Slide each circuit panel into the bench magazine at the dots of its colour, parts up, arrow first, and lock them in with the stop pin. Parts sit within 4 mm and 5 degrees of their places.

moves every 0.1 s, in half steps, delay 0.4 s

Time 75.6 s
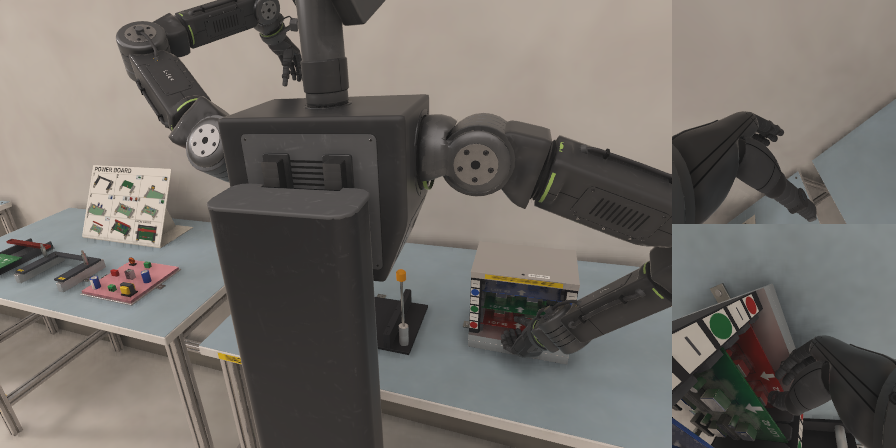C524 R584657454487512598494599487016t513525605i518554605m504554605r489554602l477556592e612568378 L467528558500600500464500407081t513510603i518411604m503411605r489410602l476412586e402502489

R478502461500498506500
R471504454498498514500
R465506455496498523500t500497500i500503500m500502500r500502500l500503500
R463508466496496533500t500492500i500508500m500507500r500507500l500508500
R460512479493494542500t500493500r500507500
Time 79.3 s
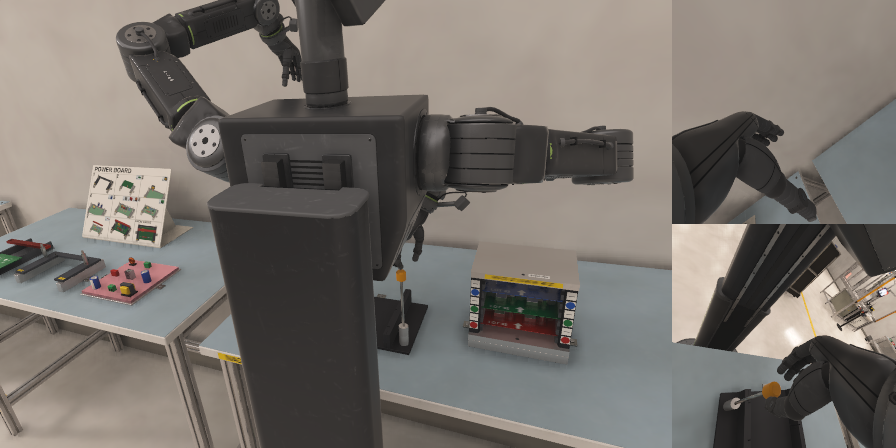C524 R525616464500600504414502449031t513518605i518561605m504561606r489561602l477563592e607560441 L467528559500600500464500407081t513510603i518411604m503411605r489410602l476412586e402502489

hold
hold
R501506498
R503516497
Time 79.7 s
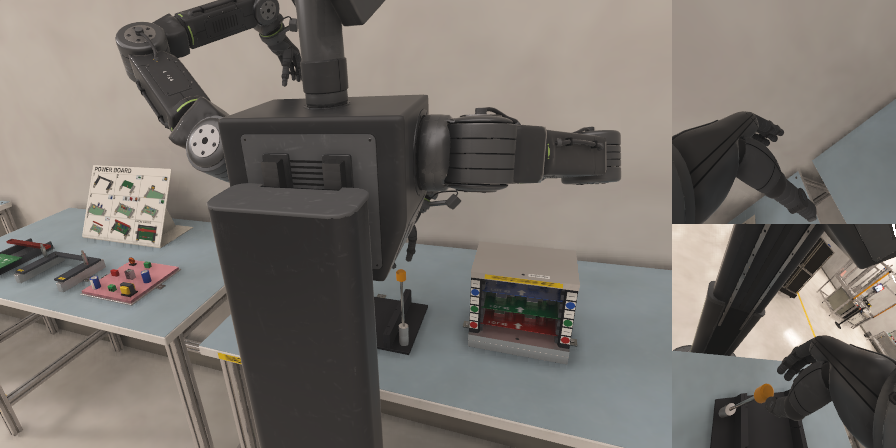C524 R522616465500600500413500451031t513518605i518561605m504561606r489561602l477563592e605561444 L467528558500600500464500407081t513510603i518411604m503411605r489410602l476412586e402502489

R503530497
R503542497
R500540497
R500532497
R500518497
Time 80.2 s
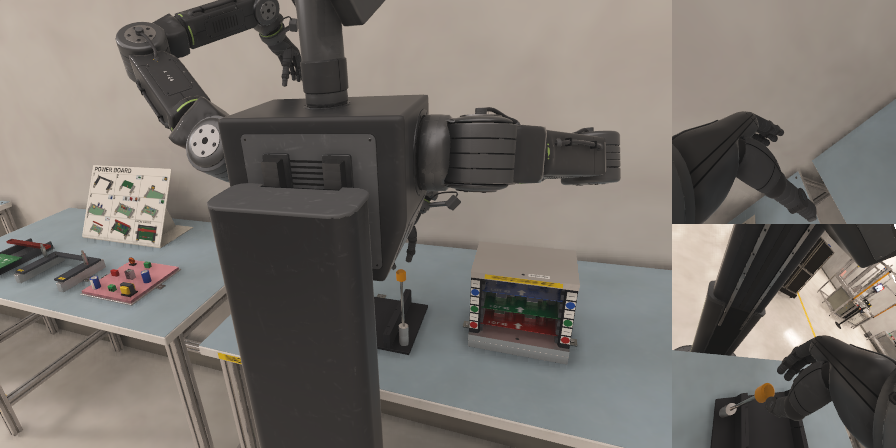C524 R522617465500600500413500451031t513518605i518561605m504561606r489561602l477563592e605561444 L467528559500600500464500407081t513510603i518411604m503411605r489410602l476412586e402502489

hold
hold
Rt500504500i500498500m500497500r500497500l500498500
Rt500506500i500492500m500494500r500495500l500495500
